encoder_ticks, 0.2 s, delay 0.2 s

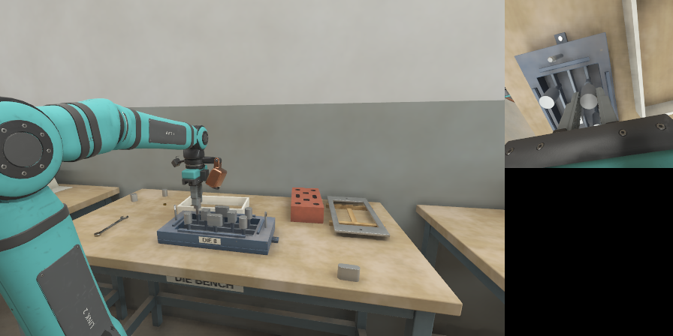R joints -3 -17 116 0 81 89, 482 21 109, 0 0 -100, 100 6 0, 25. Camera -264 -402 408, 94 27 -21, 28 -96 -1
2016,1857,3363,2048,2970,3063,25

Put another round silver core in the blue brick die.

2016,1858,3373,2048,2961,2766,1
